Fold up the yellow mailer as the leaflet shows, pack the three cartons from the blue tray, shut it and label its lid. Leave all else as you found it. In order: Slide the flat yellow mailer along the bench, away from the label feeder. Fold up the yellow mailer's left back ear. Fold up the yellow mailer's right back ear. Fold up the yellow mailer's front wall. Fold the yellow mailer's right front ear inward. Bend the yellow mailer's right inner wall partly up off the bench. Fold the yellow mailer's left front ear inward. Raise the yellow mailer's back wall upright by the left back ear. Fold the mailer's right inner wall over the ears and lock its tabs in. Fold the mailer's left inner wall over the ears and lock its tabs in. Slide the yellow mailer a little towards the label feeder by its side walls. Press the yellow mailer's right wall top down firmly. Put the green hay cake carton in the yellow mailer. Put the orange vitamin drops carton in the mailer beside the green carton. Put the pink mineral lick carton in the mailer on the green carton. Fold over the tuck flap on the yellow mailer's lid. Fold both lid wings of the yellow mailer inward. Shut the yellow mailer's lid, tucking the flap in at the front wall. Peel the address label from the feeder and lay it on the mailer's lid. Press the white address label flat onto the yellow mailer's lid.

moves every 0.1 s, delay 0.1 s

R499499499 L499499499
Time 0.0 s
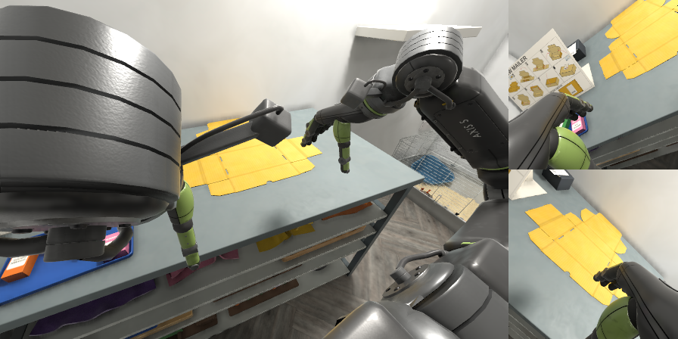C538 R541560340500600500450500587096t515488623i521606624m504606625r487607622l472604602e613557303 L477557291500600501551501414096t515512623i521394624m504394625r487393622l472396602e417495243 E470539

R499497499 L499497500
R499491500e500493500 L499491500e501492501
R499483500e500485500 L499484499e501483501
R499477500e500479500 L499477499e501478500
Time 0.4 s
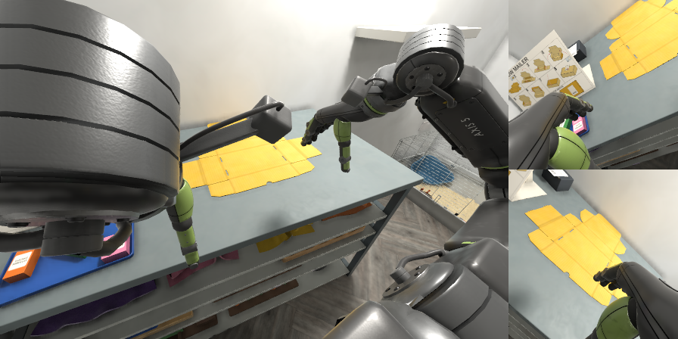C538 R541560340500600500450500586096t515488623i521606624m504606625r487607622l472604602e613558302 L476557291500600501551501414096t515512623i521394624m504394625r487393622l472396602e417496243 E470539

R499473499e500474500 L499473500e501478499
R499475499e500477500 L499476500e501480500
R499479500e500482500 L499480499e501480501
R499481500e500483501 L499481499e501480501
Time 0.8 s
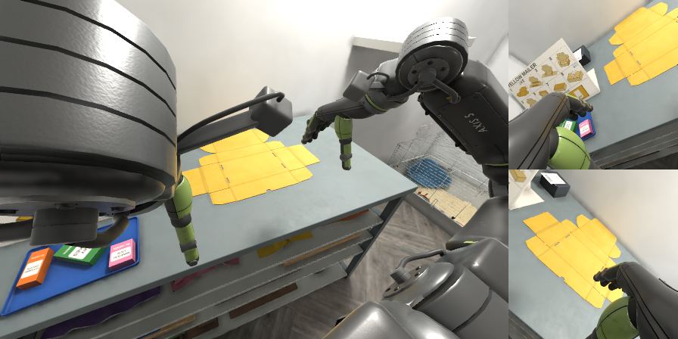C538 R541559340500600500450500587096t515488623i521606624m504606625r487607622l472604602e613556302 L476555291500600501551501414096t515512623i521394624m504394625r487393622l472396602e417496242 E470539

R499479499e500482500 L499480499e501480501
R499479499e500481500 L499480499e501480501
R499479499e500482500 L499480499e501480501
R499483499e499486501 L499483499e501480502
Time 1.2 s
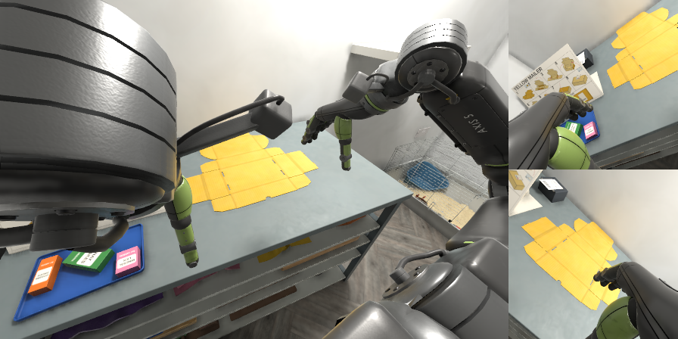C538 R541559339500600500450500586096t515488623i521606624m504606625r487607622l472604602e613556302 L476555291500600501551501414096t515512623i521394624m504394625r487393622l472396602e417496242 E470539

R499490499e499494501 L500490499e502485503
Re498500502
hold
L499499499
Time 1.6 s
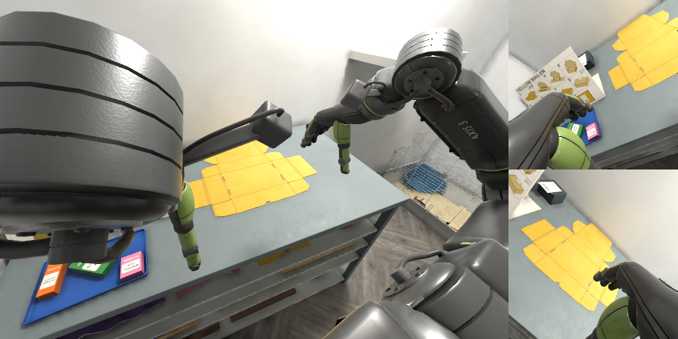C538 R541561339500600500450500587096t515488623i521606624m504606625r487607622l472604602e613558302 L477558291500600501551501414096t515512623i521394624m504394625r487393622l472396602e418495243 E470539

hold
R499498499
B500498499
B501491497
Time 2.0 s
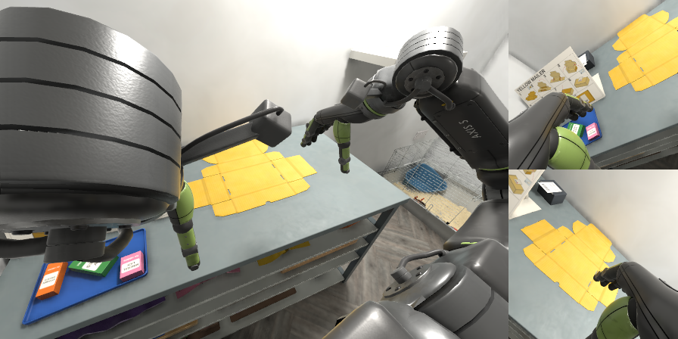C538 R541561340500600500450500587096t515488623i521606624m504606625r487607622l472604602e613557303 L477557291500600501551501414096t515512623i521394624m504394625r487393622l472396602e417495243 E470539

B502481493
B503471490
B504462486
B505456484
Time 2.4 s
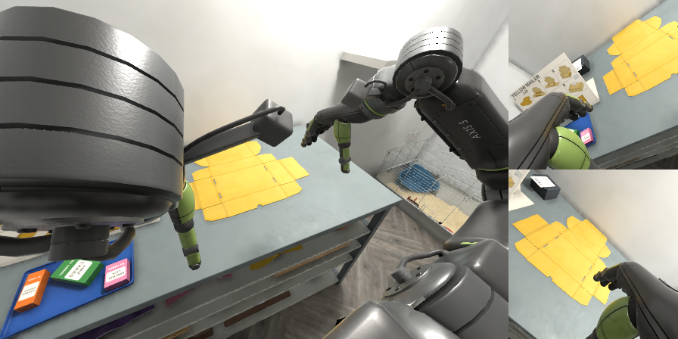C538 R542560340500600500450500587096t515488623i521606624m504606625r487607622l472604602e612558303 L477557291500600501551501414096t515512623i521394624m504394625r487393622l472396602e417495242 E470539

B505451482
B505448482
B505447481
B505447481
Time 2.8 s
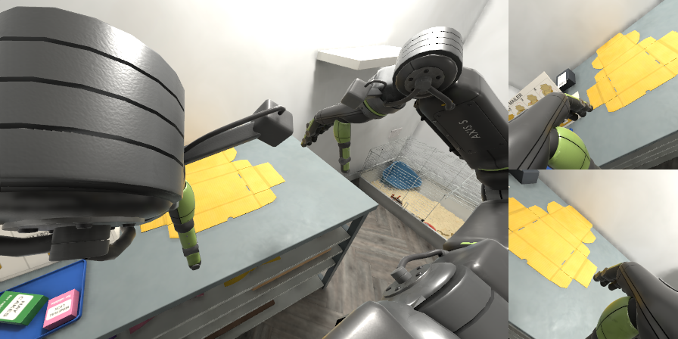C538 R542561340500600500450500587096t515488623i521606624m504606625r487607622l472604602e610558301 L477557291500600501551501414096t515512623i521394624m504394625r487393622l472396602e415495240 E470539

B504450482
B504455484
B504461485
B503469488
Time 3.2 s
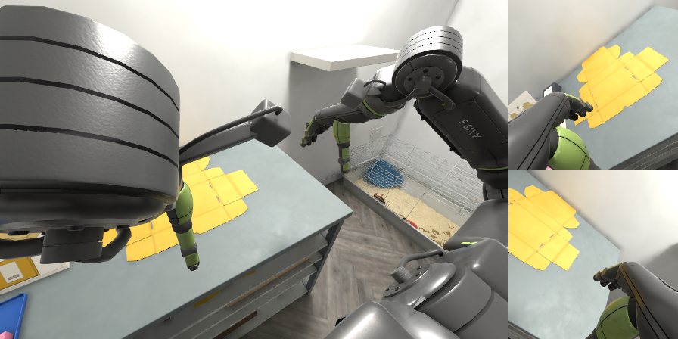C538 R541561339500600500450500587096t515488623i521606624m504606625r487607622l472604602e610557301 L476557290500600501551501414096t515512623i521394624m504394625r487393622l472396602e415495240 E470539

B502477492
B502487496
hold
hold
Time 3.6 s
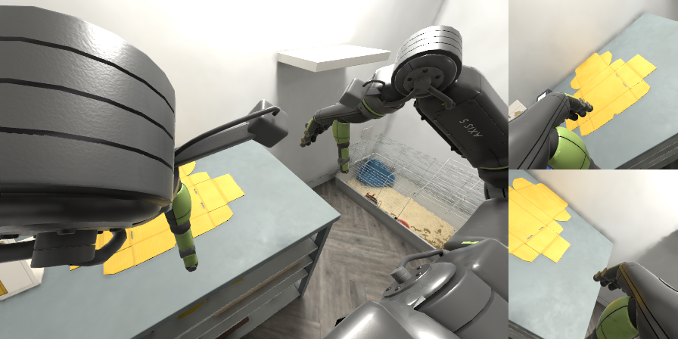C538 R541561339500600500450500587096t515488623i521606624m504606625r487607622l472604602e612556302 L476557290500600501551501414096t515512623i521394624m504394625r487393622l472396602e415495241 E470539

hold
hold
hold
hold
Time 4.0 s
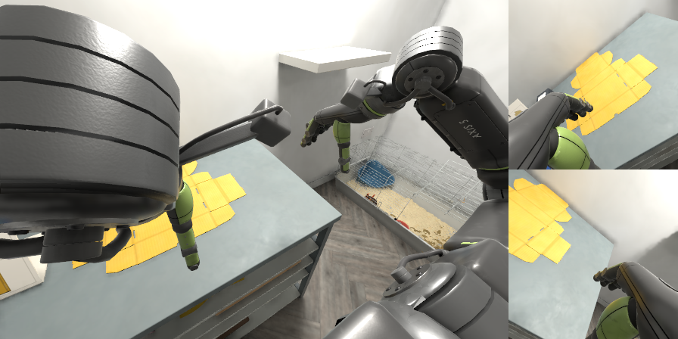C538 R542560340500600500450500586096t515488623i521606624m504606625r487607622l472604602e613557303 L477557291500600501551501414096t515512623i521394624m504394625r487393622l472396602e418495243 E470539

hold
hold
hold
hold
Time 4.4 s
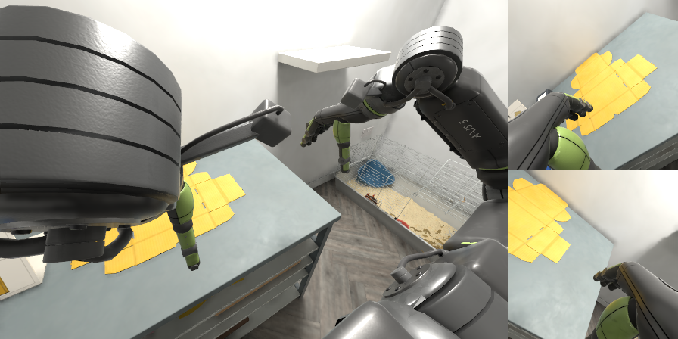C538 R541561339500600500450500587096t515488623i521606624m504606625r487607622l472604602e613557303 L476557291500600501551501414096t515512623i521394624m504394625r487393622l472396602e417495243 E470539

E506503
E527514
E557529
E585543
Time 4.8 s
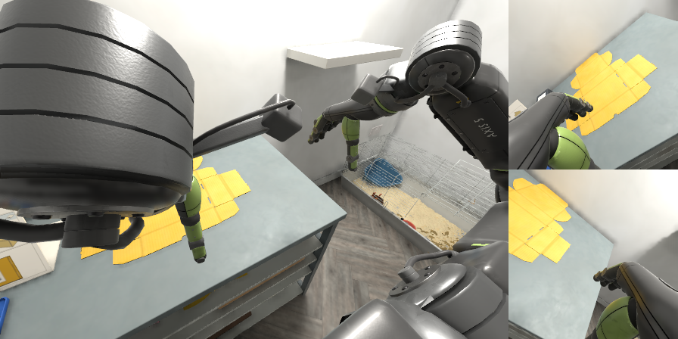C540 R548560337500600500455500589096t515488623i521606624m504606625r487607622l472604602e617557296 L480556292500600501545501411096t515512623i521394624m504394625r487393622l472396602e418494248 E473541

E596549
E586544
E557529
hold
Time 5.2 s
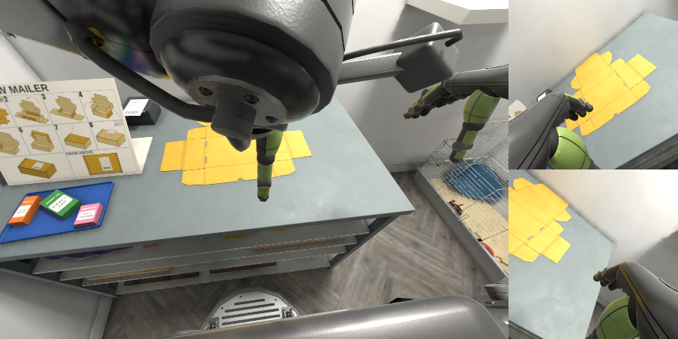C551 R586556315500600500492500600096t515488623i521606624m504606625r487607622l472604602e635552251 L507552299500600501509501400096t515512623i521394624m504394625r487393622l472396602e433490281 E495552

hold
hold
hold
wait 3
R498499500500500501500
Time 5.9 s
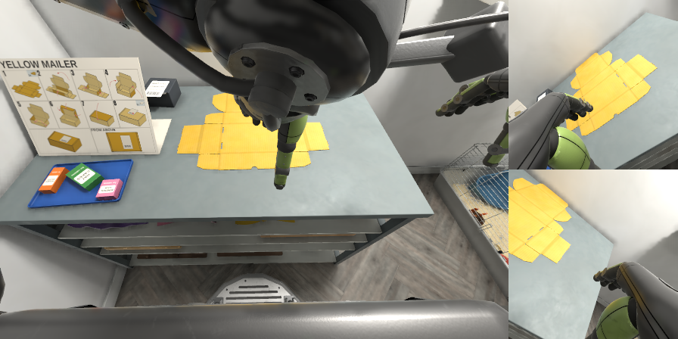C553 R591555310500600500498500600096t515488623i521606624m504606625r487607622l472604602e636552243 L511552299500600501502501400096t515512623i521394624m504394625r487393622l472396602e436490286 E499554

R494501501499499505500
R487503504499499511500
R481504506498498517500
R475503507497497523500e498519506
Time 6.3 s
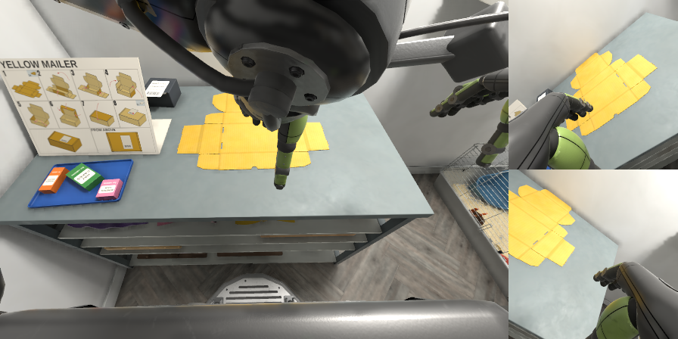C553 R588556311491600499497501600096t515488623i521606624m504606625r487607622l472604602e636553243 L511552299500600501502501400096t515512623i521394624m504394625r487393622l472396602e436490286 E499554

R469501509496497529500e497525508
R465497510494498534500e495526510
R461490511492498540500
R460482513490498546500
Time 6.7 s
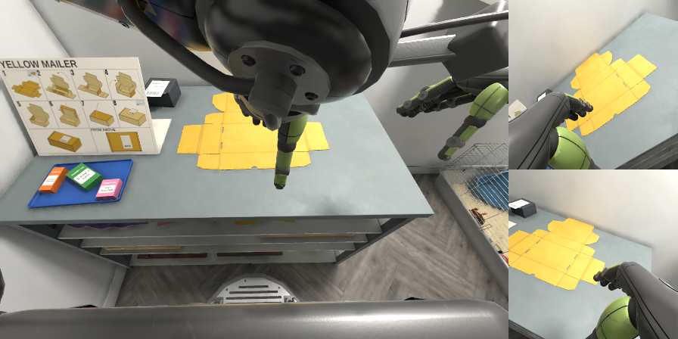C553 R574556314451587491492506600096t515488623i521606624m504606625r487607622l472604602e634562246 L511552299500600501502501400096t515512623i521394624m504394625r487393622l472396602e436490286 E499554

R463474516486499550500
R469466521482499554500e485535519
R477461527477499557500e482535521
R487460536472498559500e478535524
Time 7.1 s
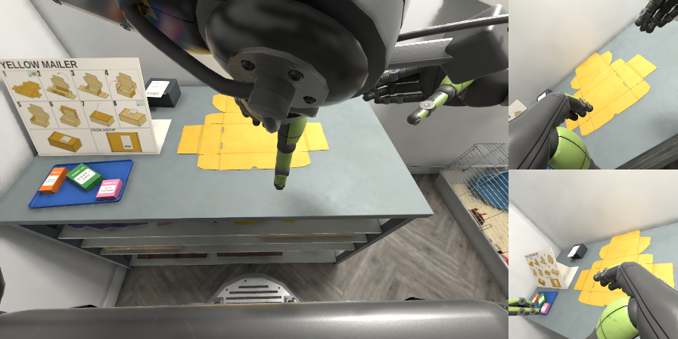C553 R557543321406526477481517597096t515488623i521606624m504606625r487607622l472604602e629576253 L511552299500600501502501400096t515512623i521394624m504394625r487393622l472396602e436490286 E499554

R496465547467497560500e474533527
R503476558461495560500e470531528
R503492569456493559500e466529530
R497511576452491555500e464524530
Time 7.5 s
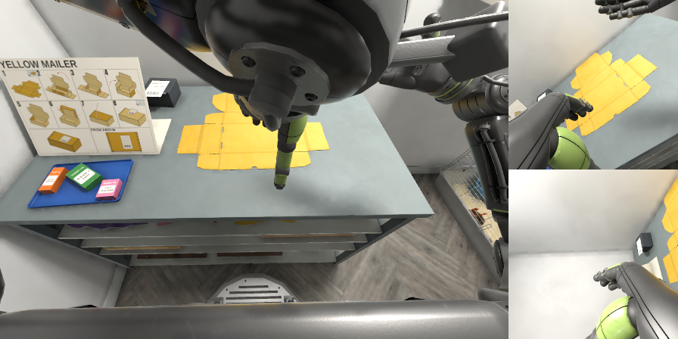C553 R556525342428432485452533581096t515488623i521606624m504606625r487607622l472604602e618590266 L511552299500600501502501400096t515512623i521394624m504394625r487393622l472396602e436490285 E499554

R489528580449489552500e463518530
R488535574449489547500
R494535562451490543500
R499534550454491540500
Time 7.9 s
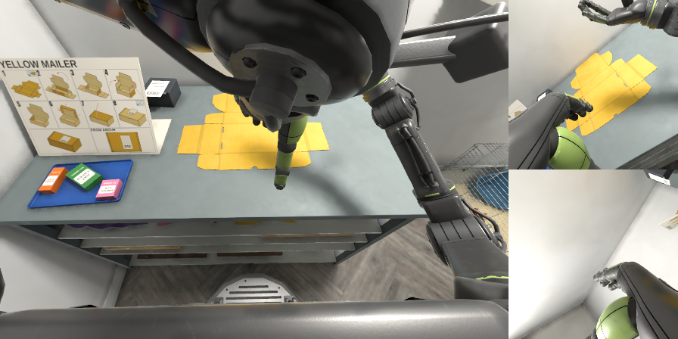C553 R557535379495411544415527546096t515488623i521606624m504606625r487607622l472604602e602598279 L511552299500600501502501400096t515512623i521394624m504394625r487393622l472396602e436489285 E499554

R497537541454492538500
R491541531456493535500
R483545523457494533500
R477545513459495530500
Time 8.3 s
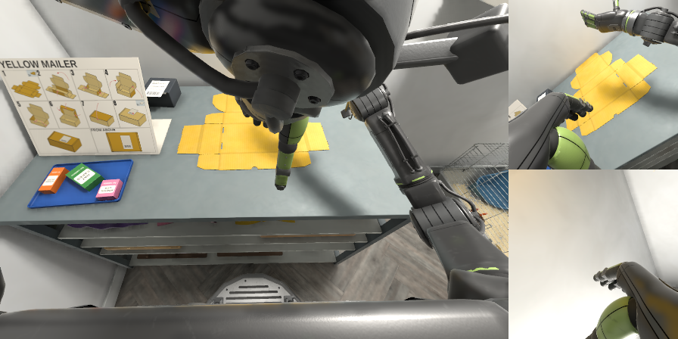C553 R556554400526467591403495526096t515488623i521606624m504606625r487607622l472604602e597595286 L511552298500600501502501400096t515512623i521394624m504394625r487393622l472396602e437489285 E499554

R473543504461496527500
R472538496464497524500e491492513
R473534491466498520500e493490512
R477529487469499517500e494491510
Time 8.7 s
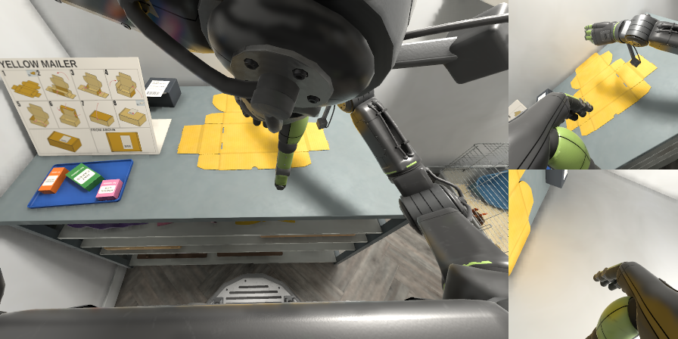C553 R545577403519534592409470530096t515488623i521606624m504606625r487607622l472604602e593592292 L511552298500600501502501400096t515512623i521394624m504394625r487393622l472396602e437489285 E499554

R483524485472501514500e496492508
R491519486476502511500e499492506
R498513488480503509500e501493504
R502510490484503507500e502494503
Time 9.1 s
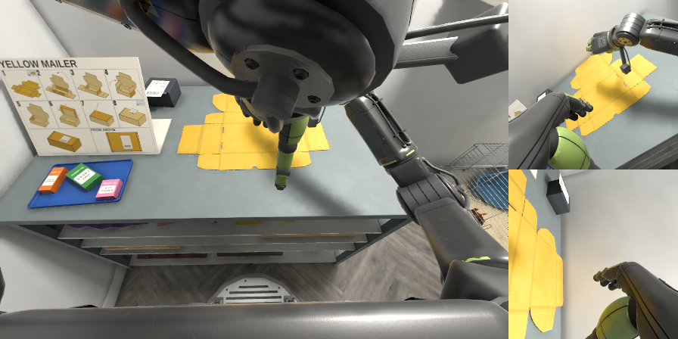C553 R537590397508573568417466545096t515488623i521606624m504606625r487607622l472604602e591588296 L511552298500600501502501400096t515512623i521394624m504394625r487393622l472396602e437489285 E499554

R503506492489503505500e502496502
R502503495493502503500
R500500497
hold
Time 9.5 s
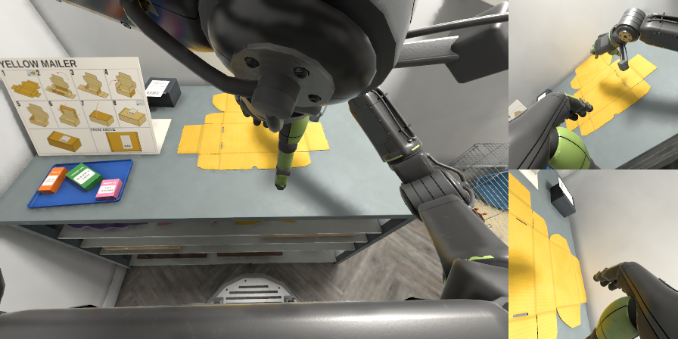C553 R538594393503585553422469554096t515488623i521606624m504606625r487607622l472604602e592587296 L511552298500600501502501400096t515512623i521394624m504394625r487393622l472396602e437489285 E499554

hold
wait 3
R499497498
hold
hold
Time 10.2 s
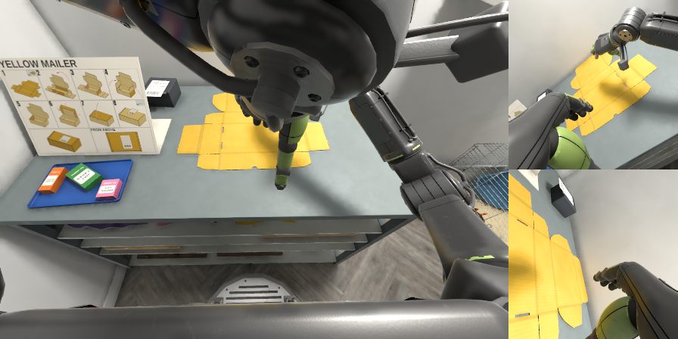C553 R538593392503585553422469555096t515488623i521606624m504606625r487607622l472604602e592587296 L511552298500600501502501400096t515512623i521394624m504394625r487393622l472396602e437489285 E499554

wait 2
L500500498499500499500
L502503496496500498500
L504506493493500496500
L506508489489500494500
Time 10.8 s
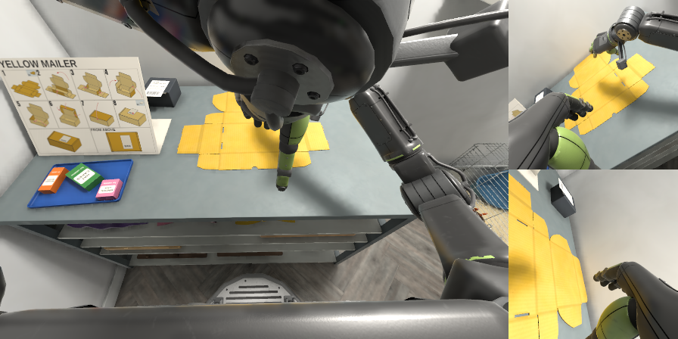C553 R538593392503585553422469555096t515488623i521606624m504606625r487607622l472604602e592587296 L512552298502600498502498400096t515512623i521394624m504394625r487393622l472396602e436490286 E499554

L508509485486499492500e495511511
L511510482482498490500e495513512
L514509478478498488500e493518516
L516507476475497486500e492523518
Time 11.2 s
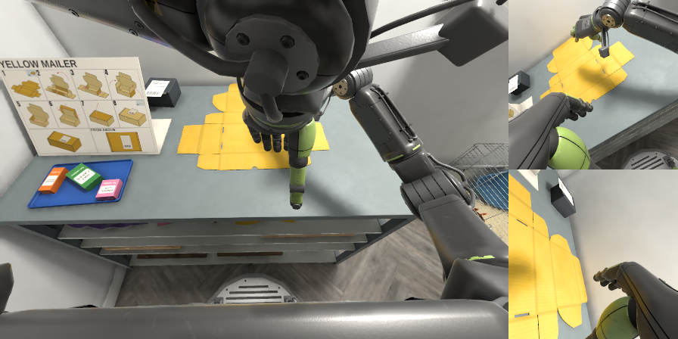C553 R538593392503585553422469555096t515488623i521606624m504606625r487607622l472604602e592587296 L517557291514596477502476403096t515512623i521394624m504394625r487393622l472396602e435495291 E499554

L518503474472495484500e491527519
L520497473469494483500e490531519
L521490474465492482500e490535519
L522482477462490481500e489539519
